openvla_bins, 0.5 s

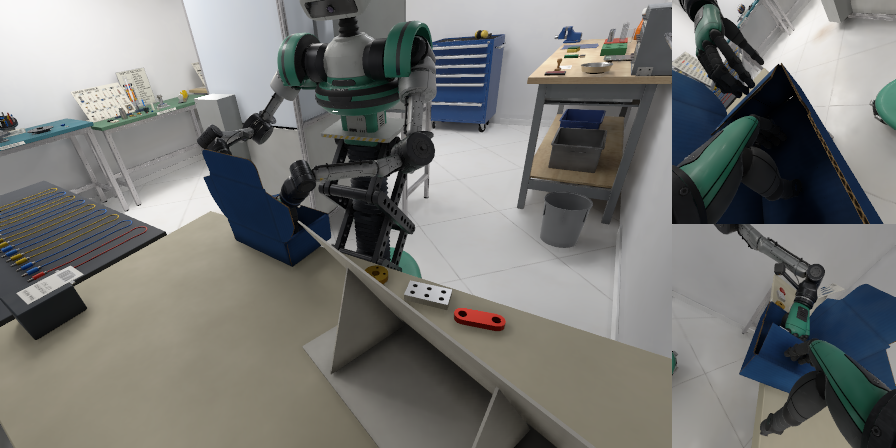R -268 -84 1068, 25 90 36, 60 15 -79, 96, tips 15 -12 123, 21 105 124, 4 107 125, -13 107 122, -28 104 102. L -147 31 989, 5 90 44, 82 22 -53, 64, tips 14 -8 124, 20 -87 125, 4 -87 125, -13 -89 122, -28 -91 109. Base. Camera 1333, -11 -85 -51

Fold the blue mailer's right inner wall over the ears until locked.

128 128 128 128 128 128 255 128 128 128 128 128 128 129 128 127 128 128 128 128 128 128 128 128 128 128 128 128 169 128 127 128 128 128 128 128 130 128 128 132 128 128 130 129 128 128 128
